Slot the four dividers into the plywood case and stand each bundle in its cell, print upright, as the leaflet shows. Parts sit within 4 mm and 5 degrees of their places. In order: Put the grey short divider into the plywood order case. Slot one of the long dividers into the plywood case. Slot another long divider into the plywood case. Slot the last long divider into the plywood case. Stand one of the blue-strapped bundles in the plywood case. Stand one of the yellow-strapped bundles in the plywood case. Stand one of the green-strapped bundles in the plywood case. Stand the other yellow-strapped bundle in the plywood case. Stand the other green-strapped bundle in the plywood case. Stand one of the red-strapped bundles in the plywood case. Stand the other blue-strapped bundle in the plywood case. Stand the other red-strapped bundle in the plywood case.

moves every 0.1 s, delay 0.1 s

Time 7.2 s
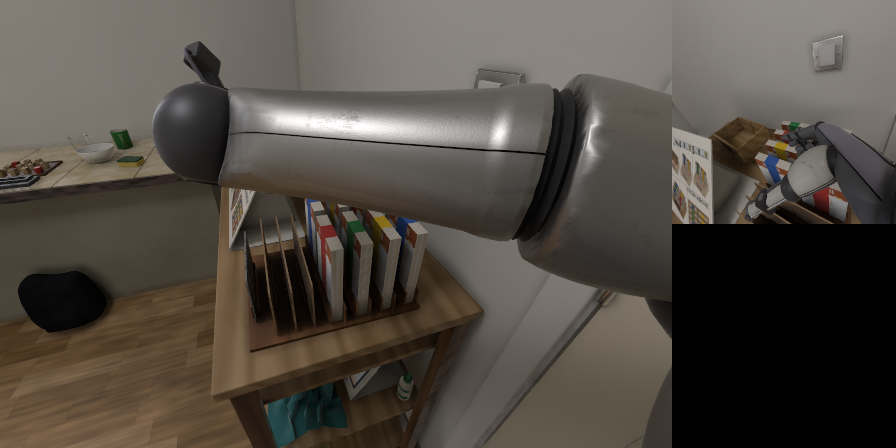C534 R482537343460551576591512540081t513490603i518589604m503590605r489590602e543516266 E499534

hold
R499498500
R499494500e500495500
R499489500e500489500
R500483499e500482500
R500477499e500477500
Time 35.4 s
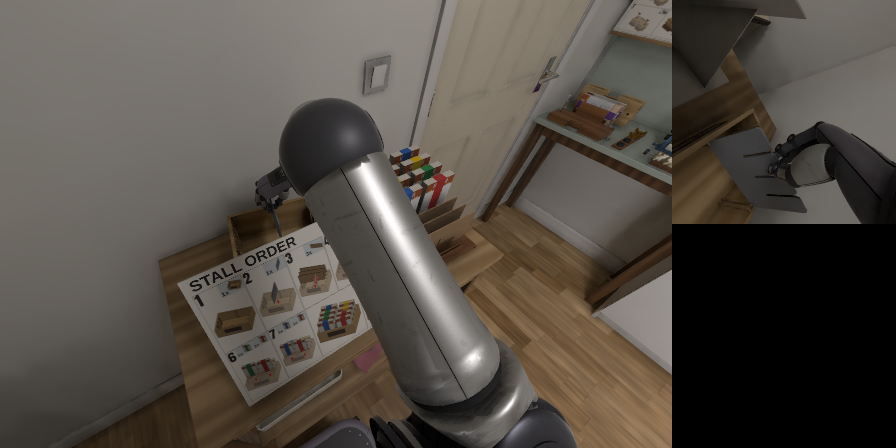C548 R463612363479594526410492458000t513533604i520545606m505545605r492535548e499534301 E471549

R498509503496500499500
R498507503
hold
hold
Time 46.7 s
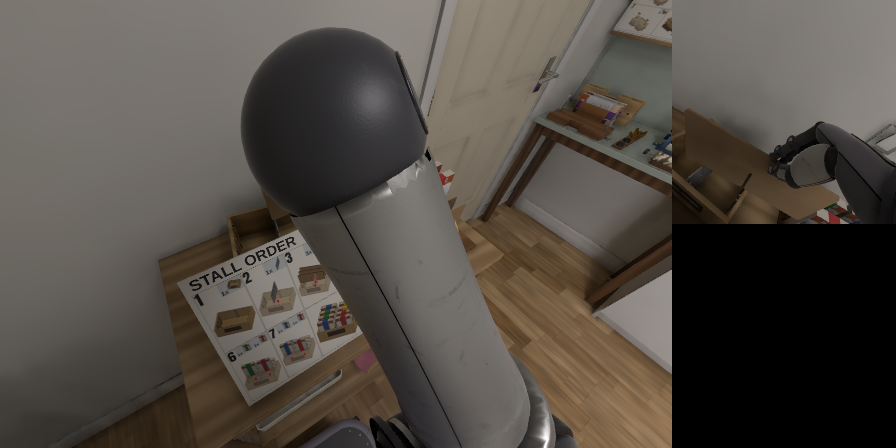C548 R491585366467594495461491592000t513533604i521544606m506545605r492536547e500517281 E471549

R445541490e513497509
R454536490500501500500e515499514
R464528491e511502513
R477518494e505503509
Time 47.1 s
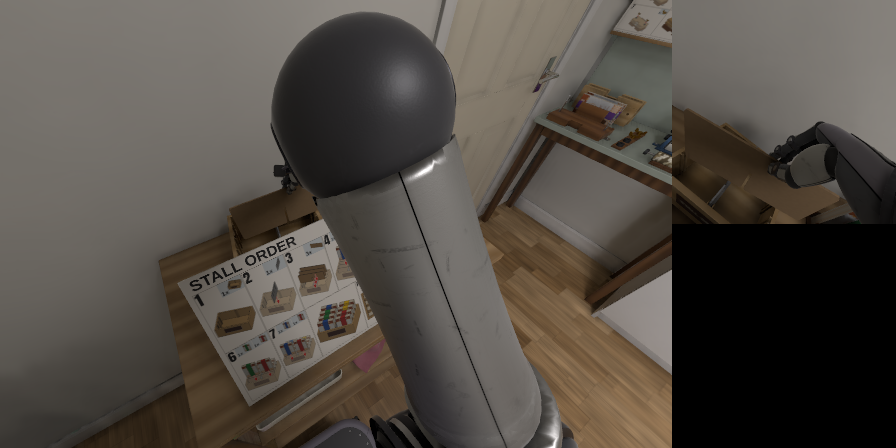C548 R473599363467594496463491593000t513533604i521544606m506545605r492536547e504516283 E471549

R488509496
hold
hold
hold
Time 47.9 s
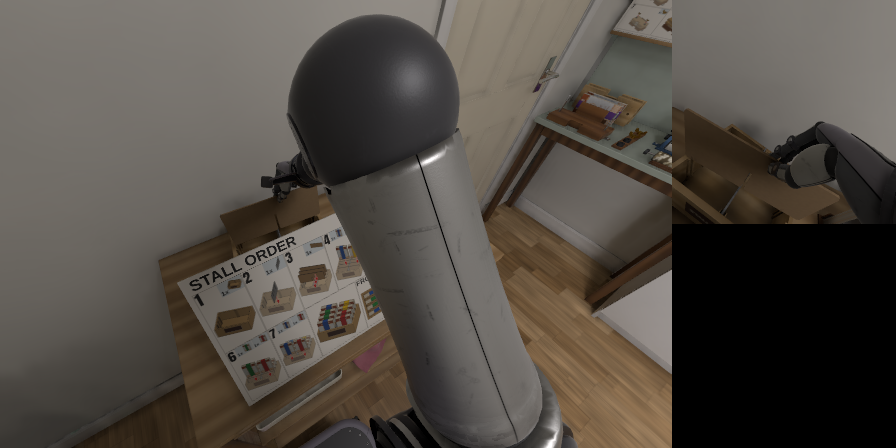C548 R469603362465594496466491594000t513533604i521544606m506545605r492536547e505517286 E471549

R503504502496506505500
R502504502496505505500
R501508500
R501512500
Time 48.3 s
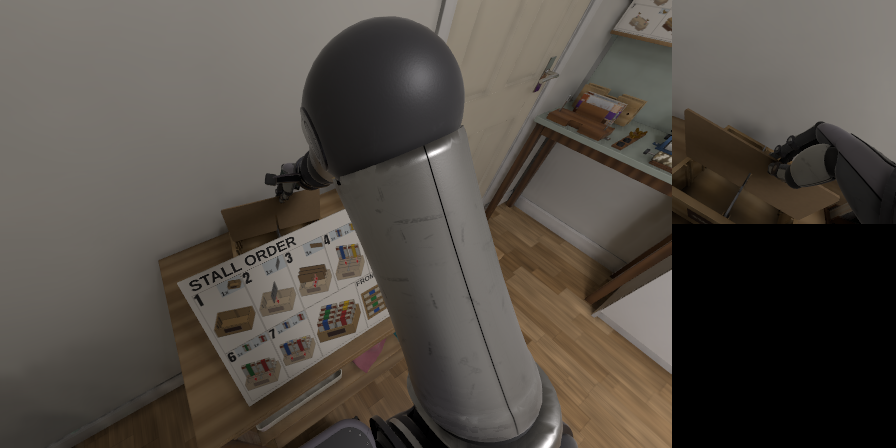C548 R470604363459591494472494596000t513533604i521544606m506545605r492536547e507518288 E471549

R500514499
R500513499t503509497i498494498m499497499
R499510499
R500508499
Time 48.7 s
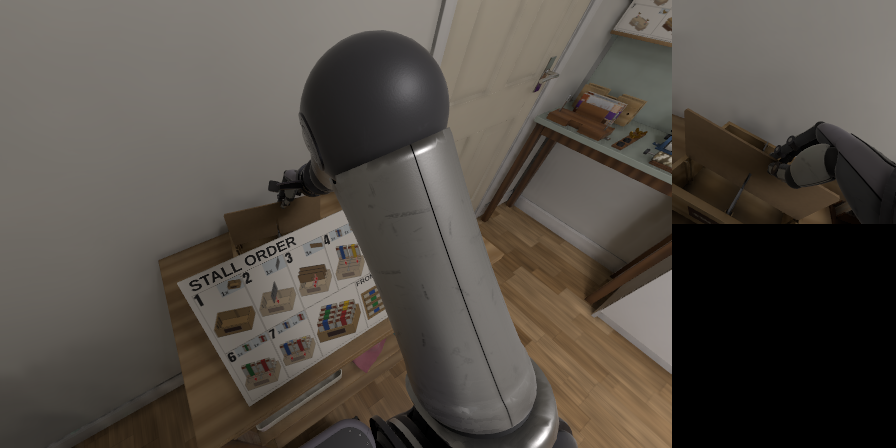C548 R470609363458591493473494596000t513533604i520544606m505545605r492536547e506520291 E471549

R501506499
R502506500
R502506500
R501507500
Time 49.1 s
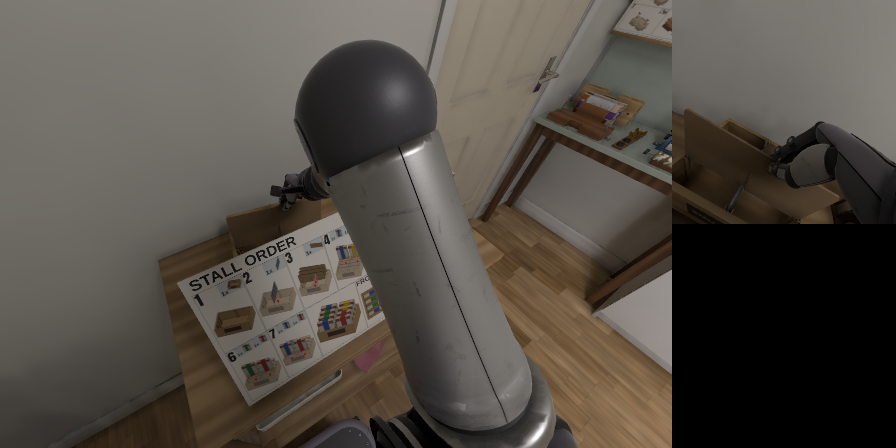C548 R471611363458591494473494596000t513533604i520544606m505545605r492536547e505521292 E471549

R499509498501500498500
R497510497501500497500
R496507497
hold
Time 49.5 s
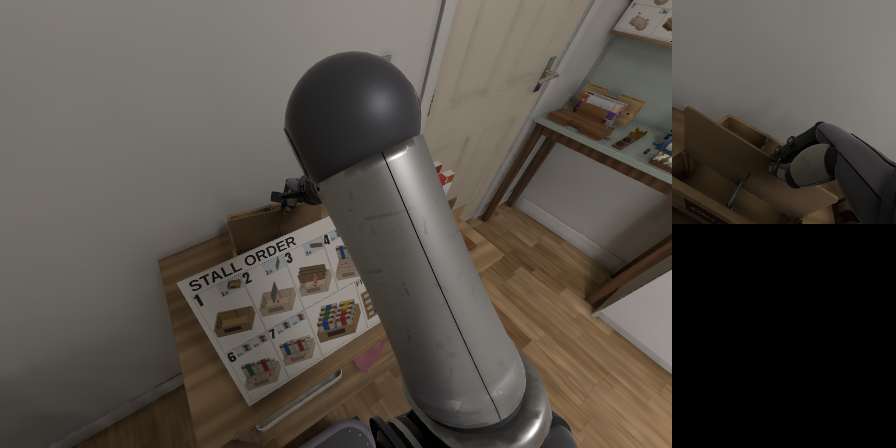C548 R470615363460592494473494596000t513533604i520544606m505545605r492536547e503523293 E471549

hold
R500500499
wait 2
R498503499500500498500
R496508498499500496500t501509497
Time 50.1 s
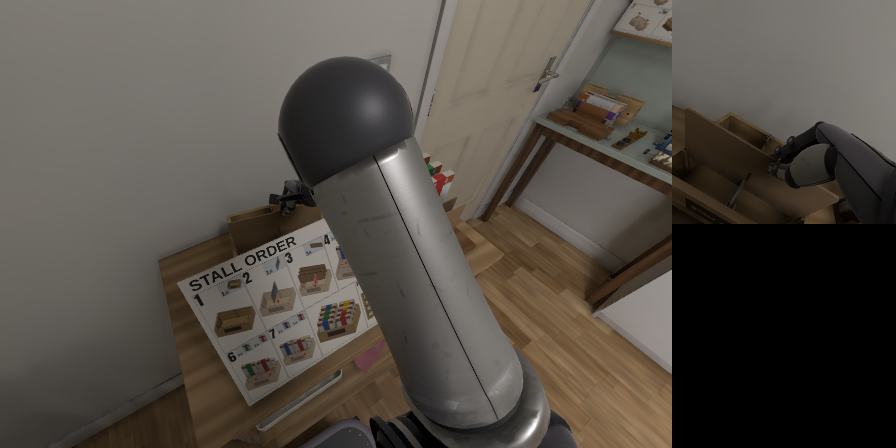C548 R470615363461592494473494596000t513533604i520544606m505545605r492536547e502524293 E471549

R495514498495500494500
R496519499492500494500
R498524501488500494500
R500528502486500494500
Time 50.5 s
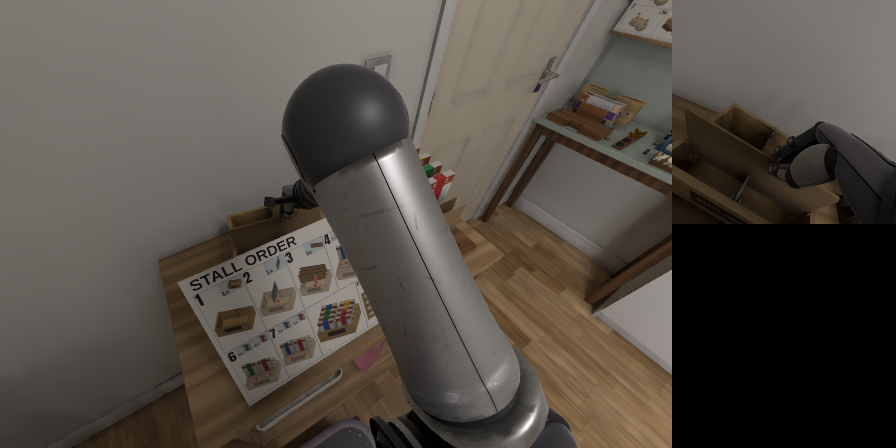C548 R469620362466594489472502596000t513533604i520543606m505545605r492536547e502525295 E471549

R500528503486500495500
R499527501487501495500
R499521500491501496500
R499515498
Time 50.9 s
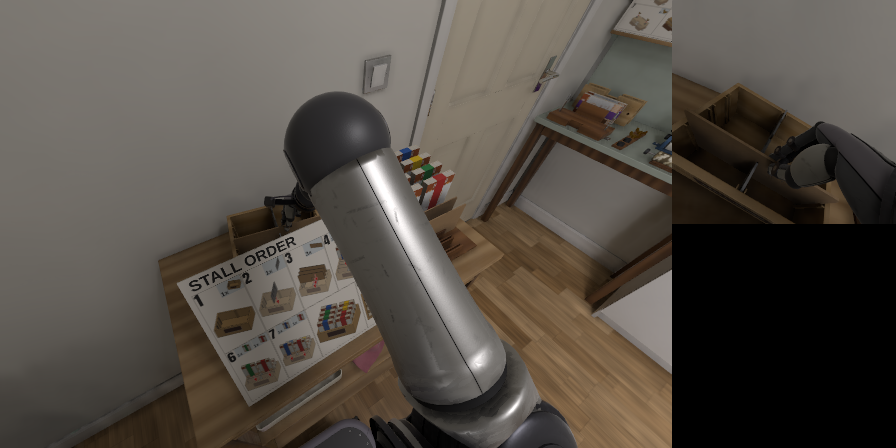C548 R469630363472592474473518595000t512532604i520543606m505545605r492536547e501532301 E471549

R500508498
hold
hold
R500500499
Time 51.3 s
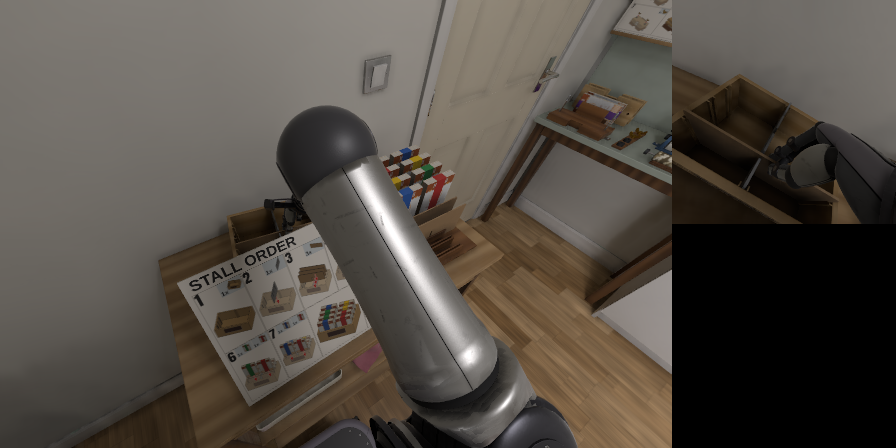C548 R469633363473592472474521594000t512532604i520543606m505545605r492536547e498536302 E471549

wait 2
Rt501505498i499498499m500499499
Rt499500500i500499500m500499500
Rt500499500i500502500m500502500
Rt500498500i500503500m500503500
Rt500497500i501507501m500504500
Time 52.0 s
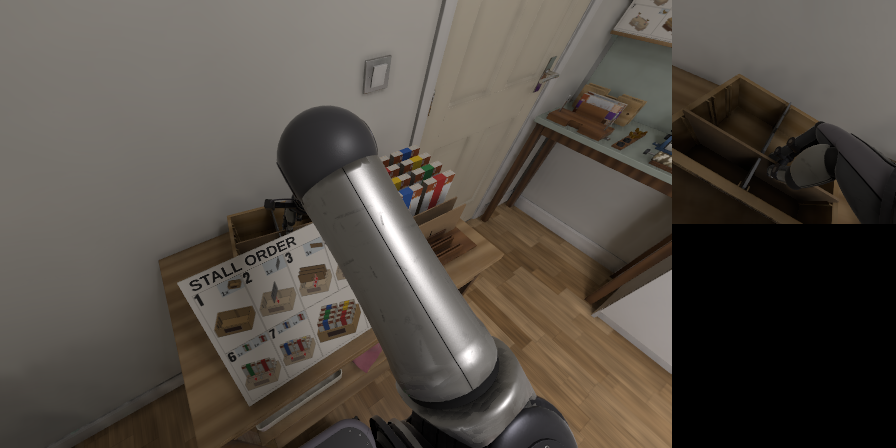C548 R469633363473592472474521594002t512530605i520543606m505547605r492536547e498536302 E471549

Rt500494500i501512500m500505500r500499502
Rt500496500i500511499m500504500r500498505
Rt501498500r500498505
Ri500502499r500499505
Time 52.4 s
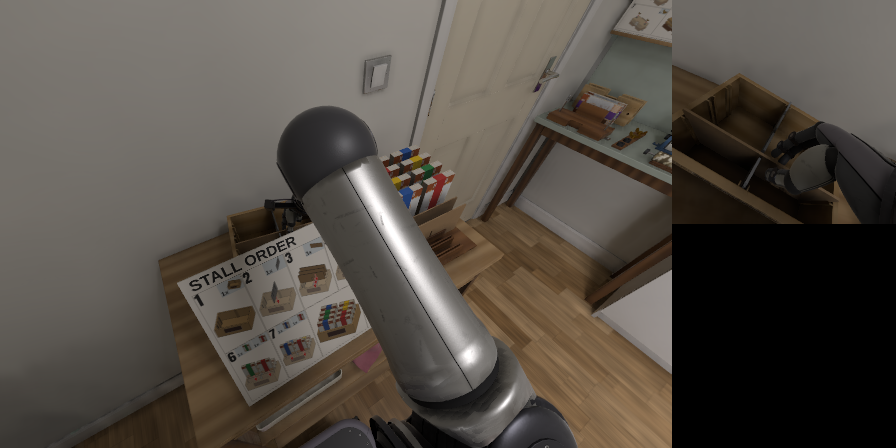C548 R469633363473592472474521594014t512526605i520553606m505552605r492534550e498536302 E471549

Ri500499500r500500504
R500494499r500500503
R500485499
R502478499r500500501
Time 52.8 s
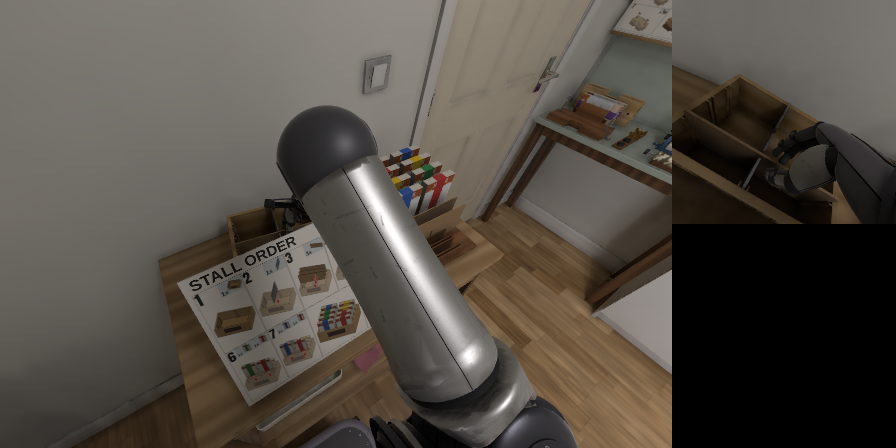C548 R469632363473592472474521594014t513526605i520553605m505552605r492534555e498536302 E471549

R507475501501499501500
R517473504503498502500
R532470508505496503500
R545467512507494504500e539478503
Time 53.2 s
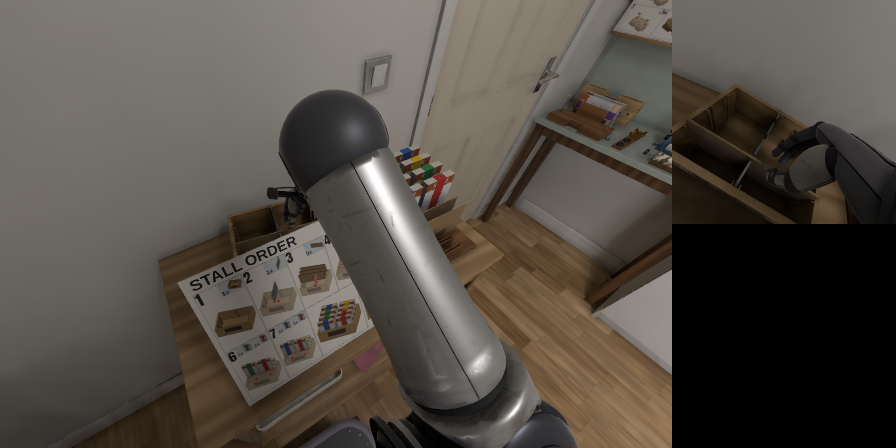C548 R473624364472592473472519594014t513526605i520553605m505552605r492534555e500531300 E471549

R555466514507494505500e546479503
R561467514507494505500e548482503
R564469513507494505500e549486503
R566472513507494504500
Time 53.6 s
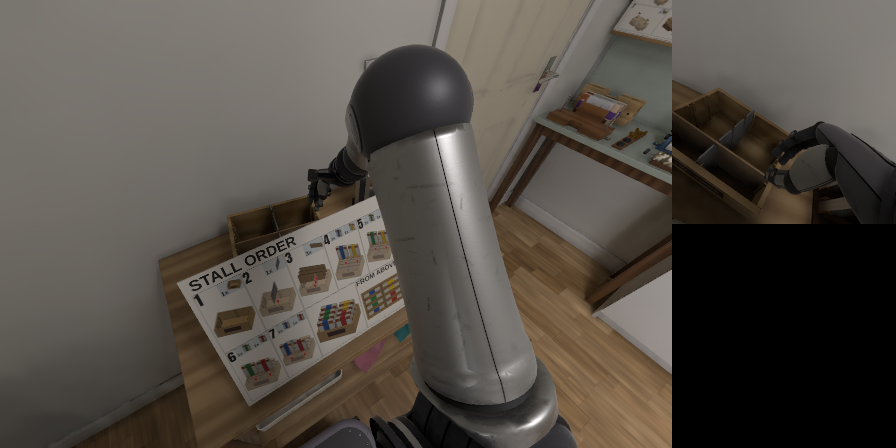C548 R490613369469593479465510593014t513526605i520553605m505552605r492534555e514524300 E471549

R567476512507494504500
R568481511506495504500
R569485510506495504500
R570490509506495504500e545508505
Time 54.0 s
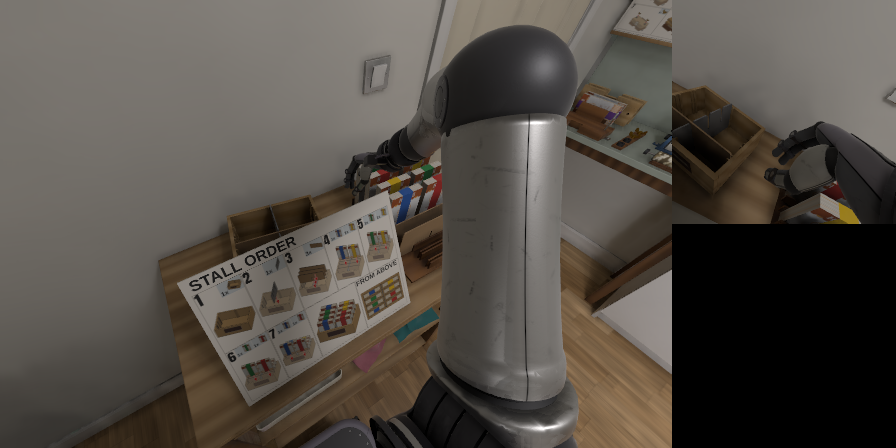C548 R513606374465592484459501591014t513526605i520553605m505552605r492534555e531522301 E471549

R571496507506495504500e544514507
R571502505506496503500
R571508503505496503500
R570515500505496503500
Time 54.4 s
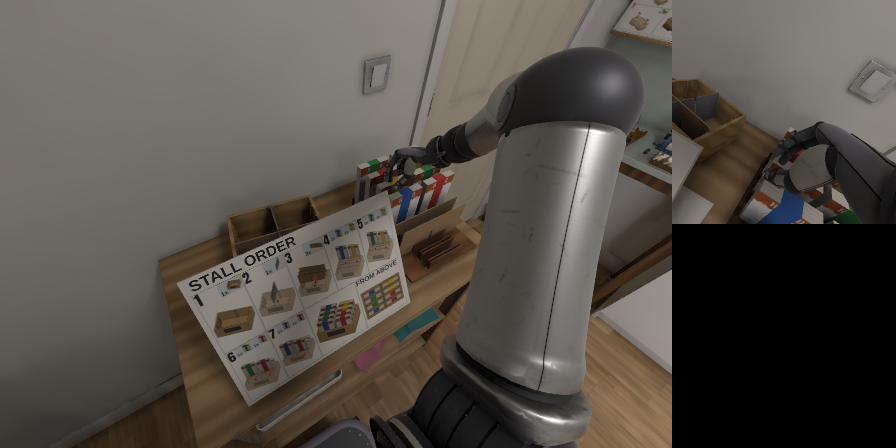C548 R537605377462592488454492588014t513526605i520553605m505552605r492534555e546525303 E471549

R568523498504497503500
R564529496503497502500
R558533494502498501500
R548532493502499500500e527536506
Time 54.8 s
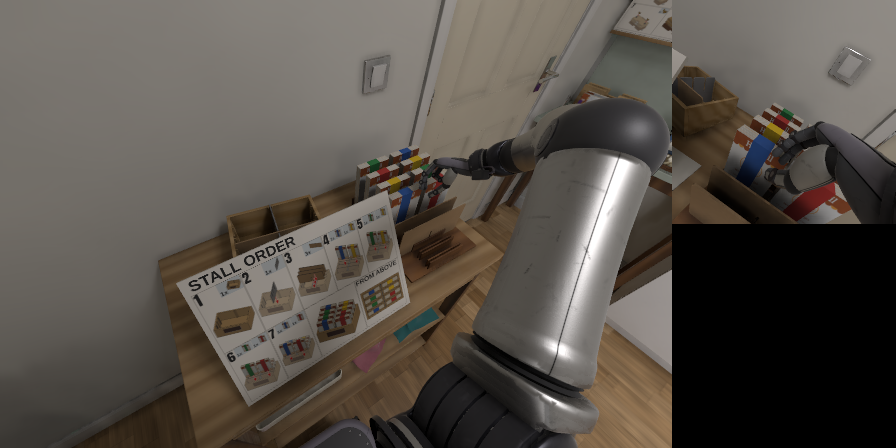C548 R559612377459591490451487586014t513526605i520553605m505552605r492534555e561536306 E471549

R536527493
R522518495
R511509497
hold
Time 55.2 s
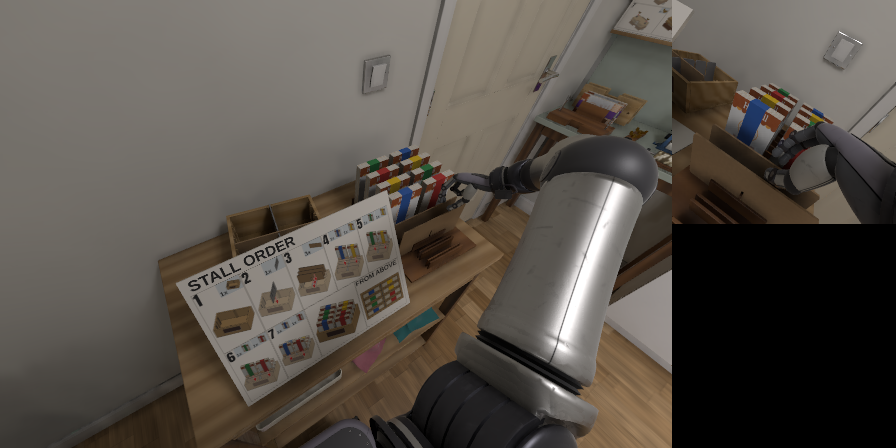C548 R571621375459591491450486586014t513526605i520553605m505552605r492534555e569546307 E471549

hold
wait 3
R498499499
R497499499
hold
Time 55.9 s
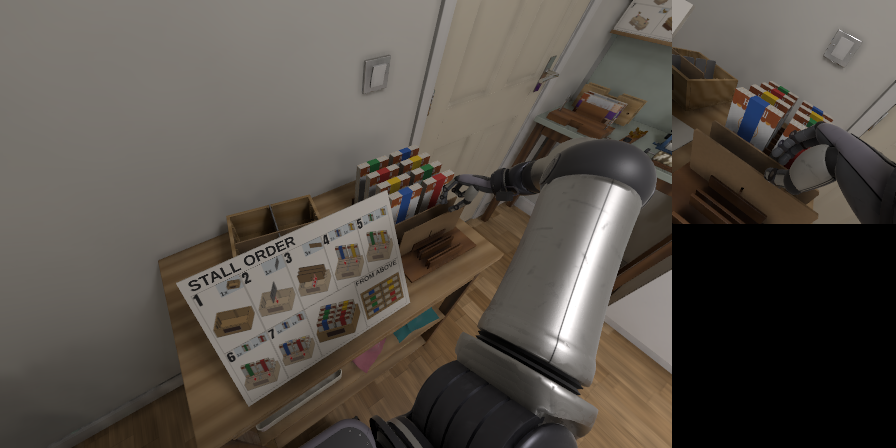C548 R572621375459591491450486586014t513526605i520553605m505552605r492534555e570547307 E471549

hold
R499499500
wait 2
R499507499
R499514498
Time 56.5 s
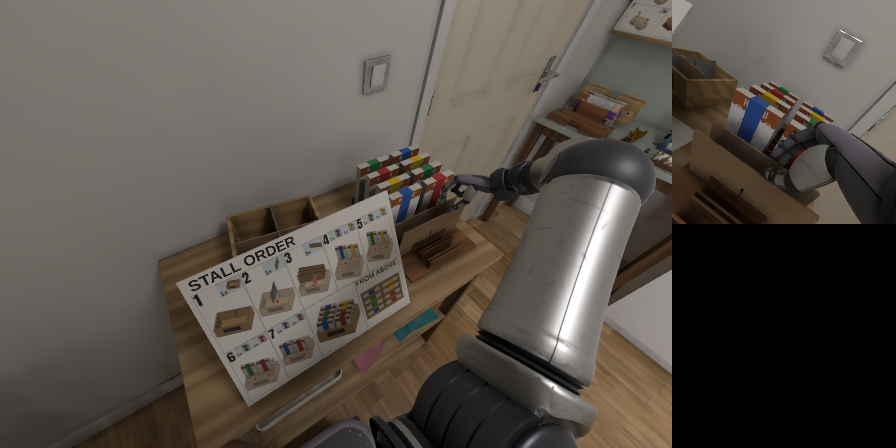C548 R571621375459591491450486586014t513526605i520553605m505552605r492534555e569547307 E471549

R500522498
R500524499t500505500i500496500m500496500
R500523499t500506500i500495500m500495500
R500519499500501500500t500506500i500495500m500495500
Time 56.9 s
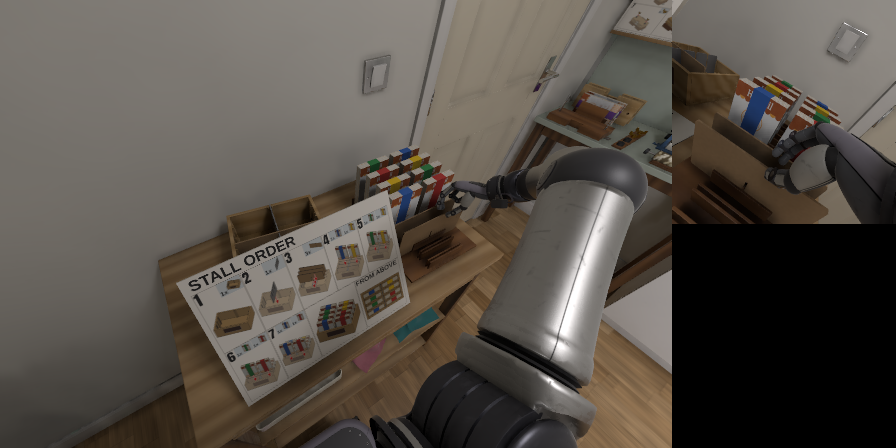C548 R571628375459591491450486586012t513527605i520552605m505552605r492534555e571551308 E471549

R499512499t500505500i500495500m500495500
Rt500505500i500495500m500495500
Rt500505500i500495500m500495500
Rt500505498i499498499m500499499
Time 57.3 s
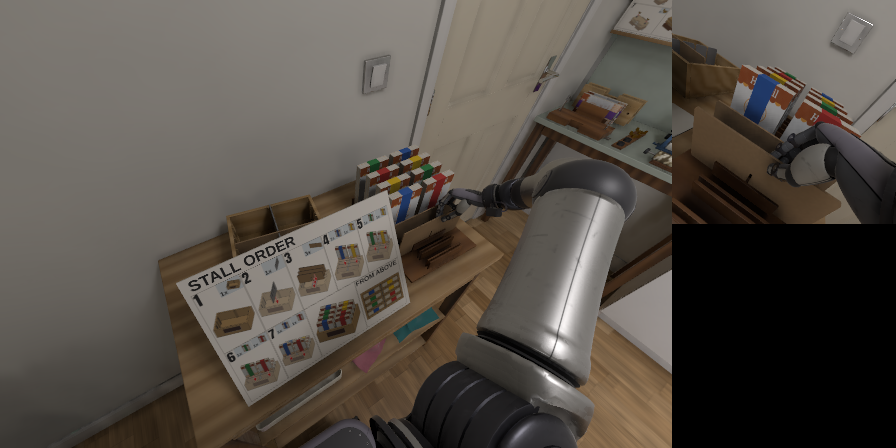C548 R572633375459591492451486586001t513532605i520546606m505545606r492534555e572554309 E471549

Rt501509496i499497498m500498498r500500498
Rt501510496
Rt501510497i499494498m500495498r500500497
R499497499t500509497
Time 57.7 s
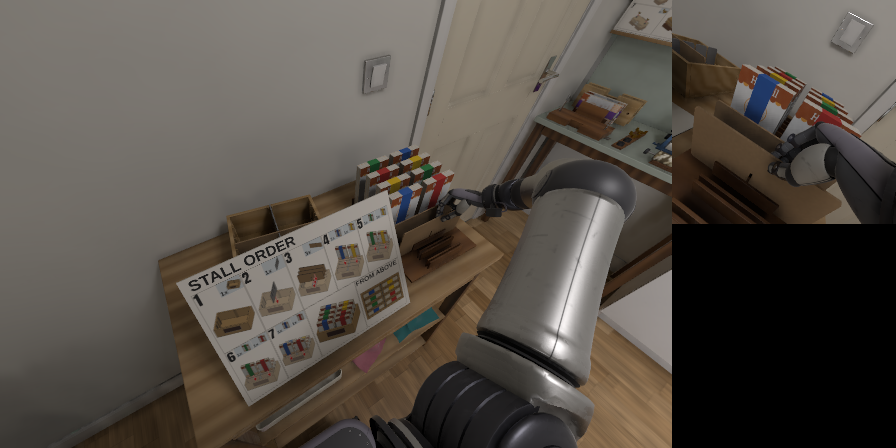C548 R572633375459591492451486586000t513534604i520546606m505546605r492534554e572554309 E471549

R499490499r500500498
R499480499499500500500
R499463500497500498500r500500498
R498449500495500497500e483470499
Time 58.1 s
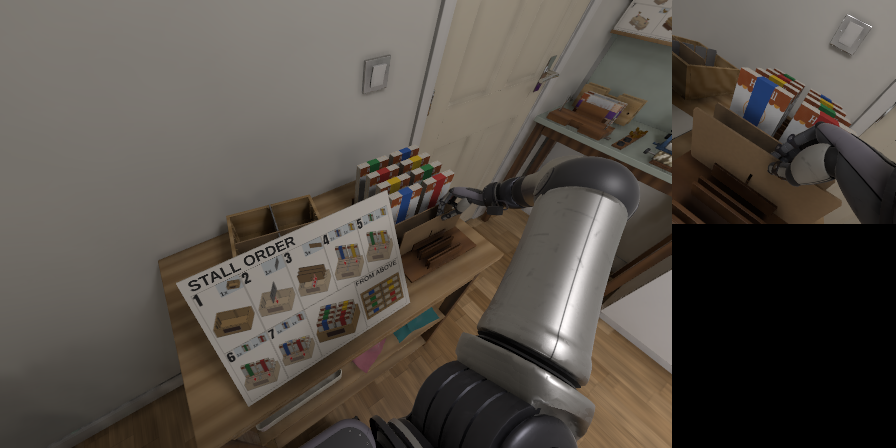C548 R571631375459591491451486586000t513534605i520545606m505545606r492534551e571552308 E471549

R498437500495499497500t501510497r500500498e480465496
R498433499e482467493
R499430499r500501498
R499430499
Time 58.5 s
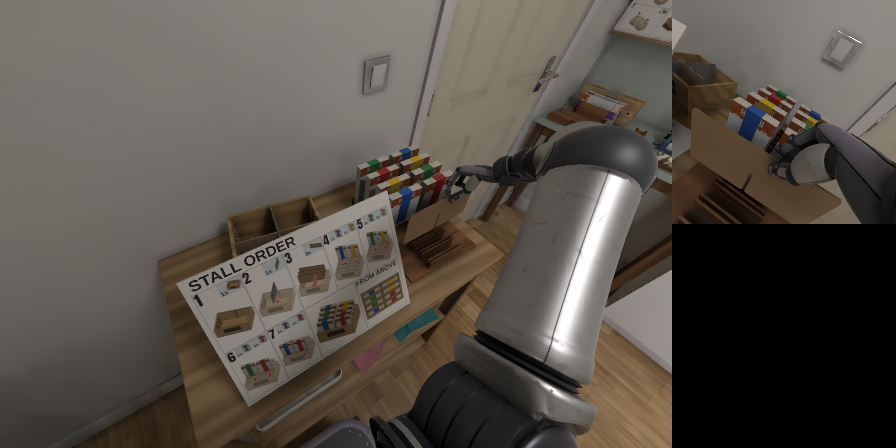C548 R571612375462591487450492586000t513534605i520545606m505545606r492534549e566542307 E471549

R499430499
R497430499
R493431499500501500500r500501499
R486432500e485481491
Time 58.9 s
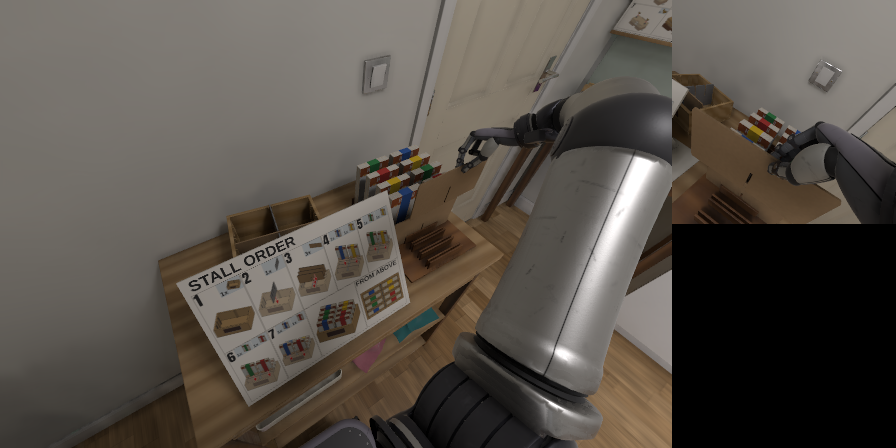C548 R571589375462591486450492586000t513534605i520545606m505545606r492535548e562532303 E471549

R475437500500502500500e479479492
R463444501500502500500
R450457501500503500500
R441471501500503500500
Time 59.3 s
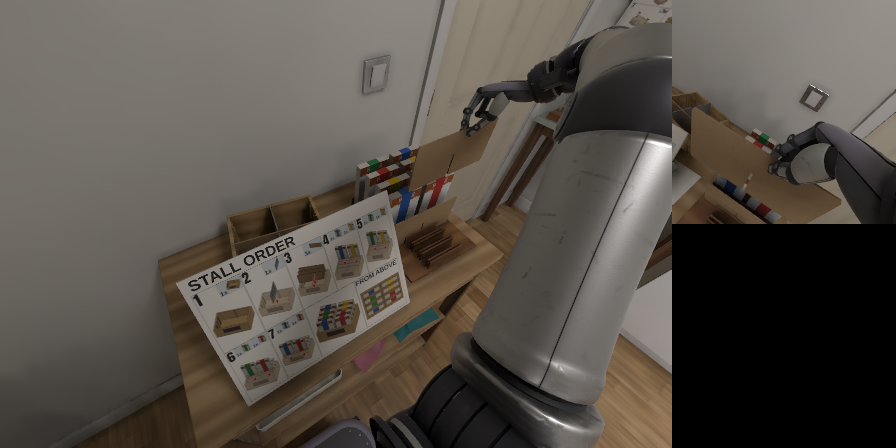C548 R565568375461591487452492587000t513534605i520545606m505545606r492536547e556525299 E471549

R435487501500503500500
R432499501500503500500e457481488
R432509500500503500500
R432516500500503500500
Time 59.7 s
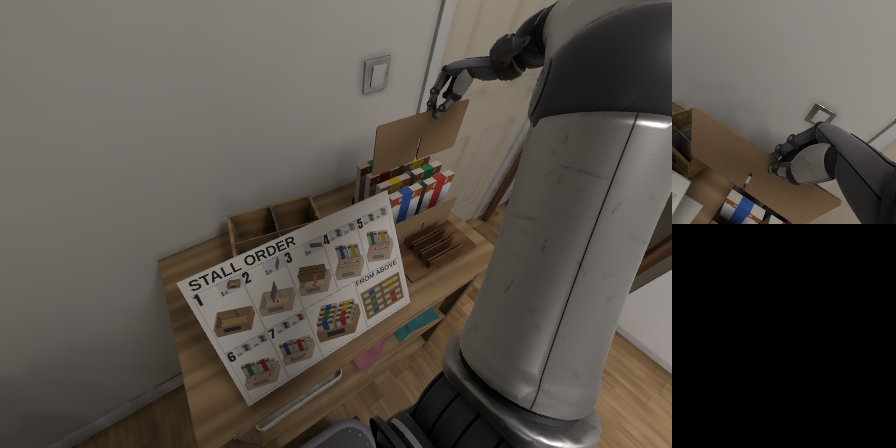C548 R544561376461591488455492589000t513534605i520545606m505545606r492536547e543517295 E471549

R434522499500503500500
R435525498500503500500
R437528497e465499495
R437529497500502500500
